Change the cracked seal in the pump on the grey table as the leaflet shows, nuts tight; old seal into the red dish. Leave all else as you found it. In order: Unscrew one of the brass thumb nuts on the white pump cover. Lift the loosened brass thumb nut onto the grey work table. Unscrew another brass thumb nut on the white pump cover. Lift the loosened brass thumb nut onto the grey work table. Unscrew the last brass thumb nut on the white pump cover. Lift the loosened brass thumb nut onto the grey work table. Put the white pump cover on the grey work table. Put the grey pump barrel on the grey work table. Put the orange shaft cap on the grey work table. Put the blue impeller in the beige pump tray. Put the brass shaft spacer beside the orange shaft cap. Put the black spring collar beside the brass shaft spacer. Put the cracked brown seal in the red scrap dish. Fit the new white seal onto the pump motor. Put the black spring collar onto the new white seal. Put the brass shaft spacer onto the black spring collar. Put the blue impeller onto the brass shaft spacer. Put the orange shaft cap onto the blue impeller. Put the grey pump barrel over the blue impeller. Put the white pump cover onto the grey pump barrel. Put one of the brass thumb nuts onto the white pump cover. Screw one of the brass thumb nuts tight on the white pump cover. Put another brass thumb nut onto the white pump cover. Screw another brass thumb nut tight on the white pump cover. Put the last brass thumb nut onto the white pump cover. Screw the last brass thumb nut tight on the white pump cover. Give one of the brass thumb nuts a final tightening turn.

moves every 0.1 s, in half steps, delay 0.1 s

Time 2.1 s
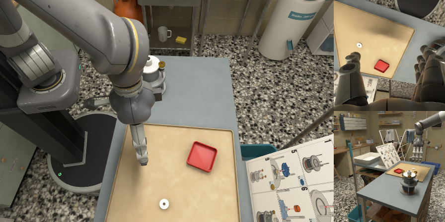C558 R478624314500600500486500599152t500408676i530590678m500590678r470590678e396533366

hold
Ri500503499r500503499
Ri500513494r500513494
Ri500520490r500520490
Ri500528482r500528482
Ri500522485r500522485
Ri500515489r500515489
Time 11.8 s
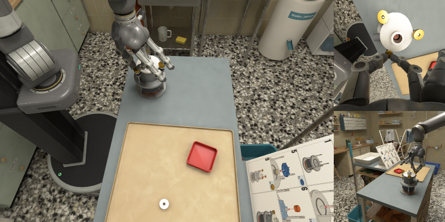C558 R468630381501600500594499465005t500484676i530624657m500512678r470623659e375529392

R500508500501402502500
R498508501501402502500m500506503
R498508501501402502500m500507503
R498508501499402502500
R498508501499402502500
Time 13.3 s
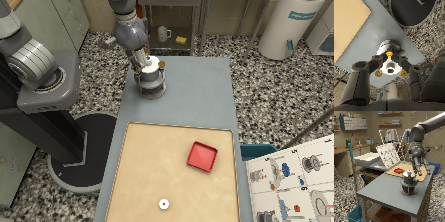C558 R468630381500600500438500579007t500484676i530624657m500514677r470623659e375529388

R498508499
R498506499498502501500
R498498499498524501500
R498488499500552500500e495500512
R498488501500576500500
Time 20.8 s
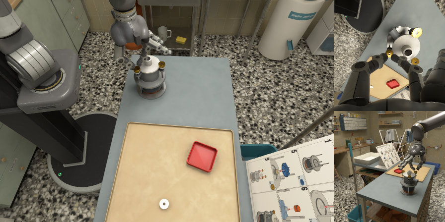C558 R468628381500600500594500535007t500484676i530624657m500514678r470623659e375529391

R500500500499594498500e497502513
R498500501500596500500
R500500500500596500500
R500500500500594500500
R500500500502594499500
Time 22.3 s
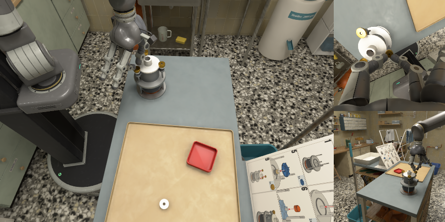C558 R468629381500600500424500435007t500484676i530624657m500514678r470623659e376530398

R500510500500594500500
R500510500500542500500
R502508499500460500500
R502508499500410500500
R502508499500400500500
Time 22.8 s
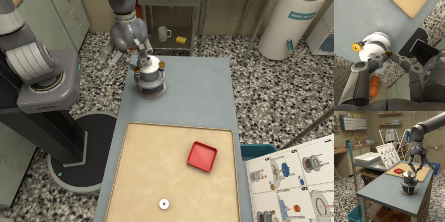C558 R468630381500600500420500440007t500484676i530624657m500513677r470623659e376530398

R502506499500400500500
R502506501502400499500m500501502
R502506501502400499500
R502506501500400500500
R502508501500400500500m500501502
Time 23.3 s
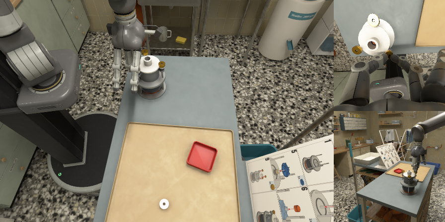C558 R468630381500600499501499400006t500484676i530624657m500513677r470623659e376530394

R501508502502402499500
R501508502502402499500
R501508502502400501500m500502502e503498497
R501508502501400502500
R499508502501402502500m500503502
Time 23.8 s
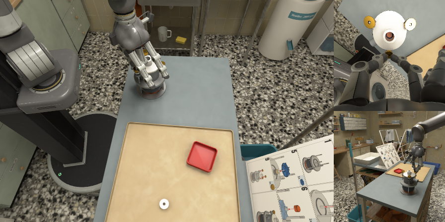C558 R468630380501600500576499435005t500484676i530624657m500512678r470623659e375530394

R497508503501402502500
R499508502501402502500
R499508502501402502500m500503502
R498508501501400502500m500504502
R498508501501400502500
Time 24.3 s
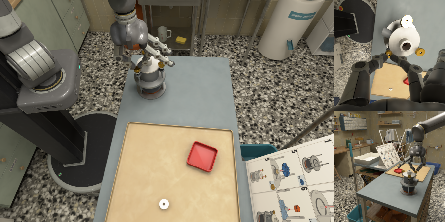C558 R469630381501600500597499522006t500484676i530624657m500513678r470623659e375529392

R498508501501402502500
R498508501499402502500
R498508501499402502500m500504502
R498508499499402502500m500504502
R498508499499402502500
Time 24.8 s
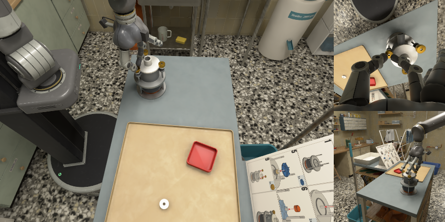C558 R469630381501600500531500595007t500484676i530624657m500514678r470623659e375529390

R498508499499400502500
R498508501500400500500
R498508499500402500500
R498508499498412501500
R499508498499448502500
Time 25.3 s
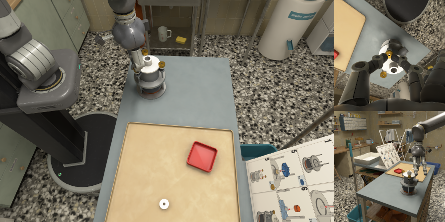C558 R468630381501600500444500583007t500484676i530624657m500514678r470623659e375529389

R499510498499482502500
hold
hold
R499496498500528500500e497500511
R499486496500560500500
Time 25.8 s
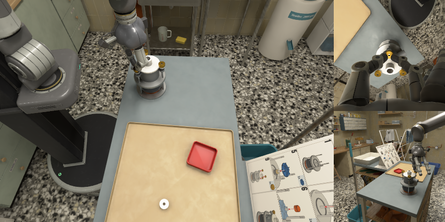C558 R468630381500600500441499580007t500484676i530624657m500514678r470623659e375529389

R499488498498578501500m500501501
R500496500498590501500m500498499
R500500500500594500500
R500500500500596500500
R500500500500596500500m500498499
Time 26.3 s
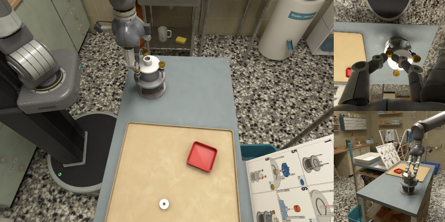C558 R468628381500600500528500596008t500484676i530624657m500515679r470623659e375529391

R500500500500594500500
R498500501500594500500
R498500501499596498500
R500500500499596498500e499502513
R500500500500594500500
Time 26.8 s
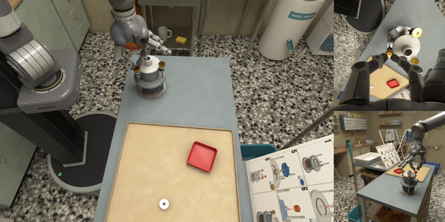C558 R468628381500600500590500543007t500484676i530624657m500514678r470623659e374529392

R500500500500594500500
R500500500500594500500
R500500500502594499500
R500500500502596499500
R500500500500596500500
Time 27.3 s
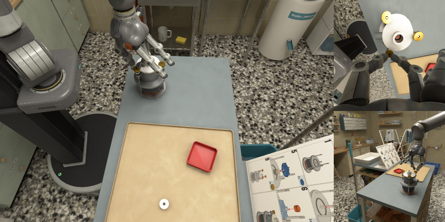C558 R468628381500600500584500446007t500484676i530624657m500514678r470623659e375530394

R500500500500594500500e501502512
R500500500500594500500
R500500500500594500500
R500500500500596500500
R502500499500596500500
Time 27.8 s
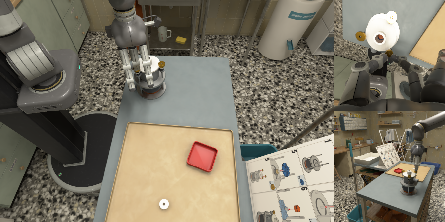C558 R468628381500600500506500400007t500484676i530624657m500514678r470623659e375530396

R501500502500598500500e503502518
R500502500500600500500
R500504500500598500500
R500506500498598501500
R500510500498600501500e506504521
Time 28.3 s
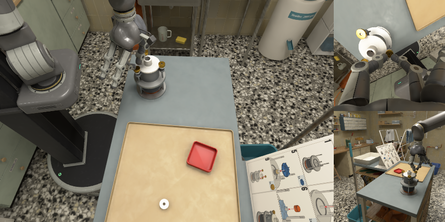C558 R468629381500600500422500438007t500484676i530624657m500514678r470623659e376530400

R500512500500590500500e506504523
R500510500500518500500
R500508500500436500500
R502508499500400500500m500501501
R502506499502396499500
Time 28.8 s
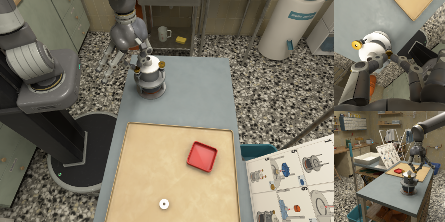C558 R468630381500600499425499434005t500484676i530624657m500512677r470623659e376530399

R502506499502398499500m500502502
R502506501500398500500m500502502
R502506501500400500500m500503502
R501506502502400499500m500503502
R500508500502400499500
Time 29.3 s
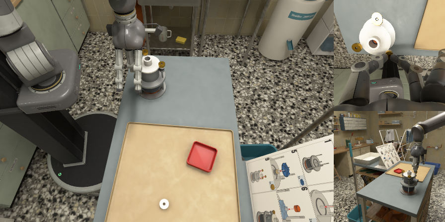C558 R468630381500600500511500401006t500484676i530624657m500513677r470623659e375530395

R500508500500402500500m500503502e503500495
R501506502501402502500e503500495
R501506502501402502500m500505503
R500508500502400501500
R499508502502400501500
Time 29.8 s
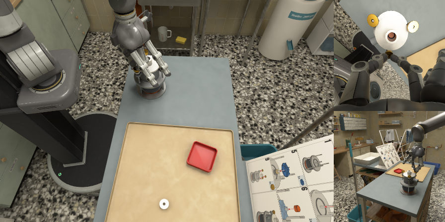C558 R468630381500600500587500450005t500484676i530624657m500512677r470623659e375530394

R499508502500402500500m500505503
R499508502500402500500m500505503
R499508502501402502500m500506503
R500508500501400502500
R498508501501400502500m500506503
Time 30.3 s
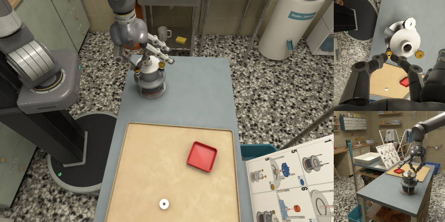C558 R468630381501600500595499531006t500484676i530624657m500513678r470623659e375530392

R498508501499402502500
R498508501499402502500m500506503
R498508501499402502500m500506503
R498508501499402502500
R498508501501402502500m500506503e506498500
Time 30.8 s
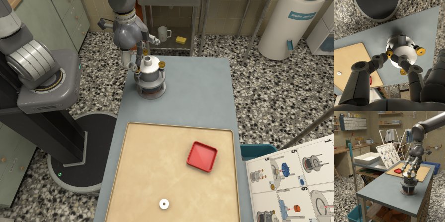C558 R468630381501600500522500598007t500484676i530624657m500514678r470623659e375529390

R498510501501400502500
R498508501498402501500
R498508499498402501500
R498510499499426502500
R498510499499468502500
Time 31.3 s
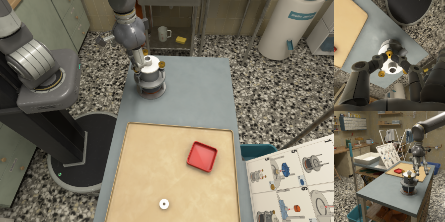C558 R468630381500600500440500580007t500484676i530624657m500513678r470623659e375529390

R498510499500492500500
hold
hold
R499502498498518501500m500507503
R499490498498546501500
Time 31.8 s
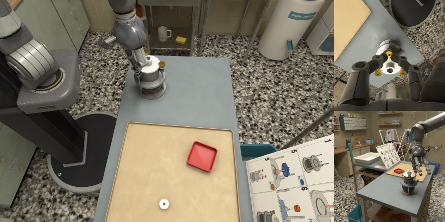C558 R468629381500600500443500582007t500484676i530624657m500514679r470623659e375529390

R498486501500570500500
R500492500500586500500m500499499
R499498498500594500500m500495498
R500500500500594500500
R498500501500594500500
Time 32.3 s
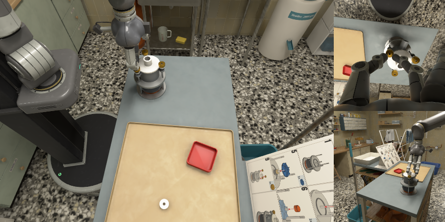C558 R468628381500600500520500598009t500484676i530624657m500516679r470623659e374529391

R500500500500596500500m500498499e503502510
R500500500500596500500
R500500500502596499500
R500500500502594499500
R500502500500594500500
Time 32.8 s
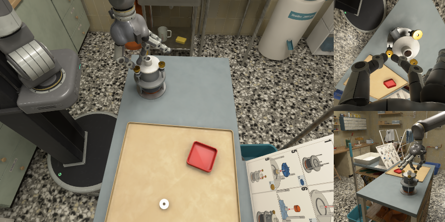C558 R468627381500600500591500542007t500484676i530624657m500514678r470623659e374530393

R500502500500594500500
R500500500500594500500
R500500500500596500500
R500500500500594500500e502502514
R500500500500594500500
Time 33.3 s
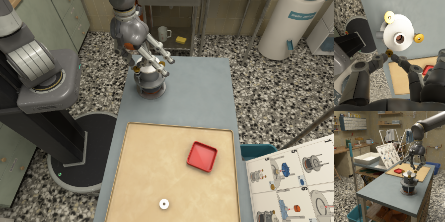C558 R468628381500600500588500452007t500484676i530624657m500514678r470623659e375530395

R500500500500596500500
R500500500500594500500
R500500500499596498500
R501500502499598498500
R500500500500598500500e503502518
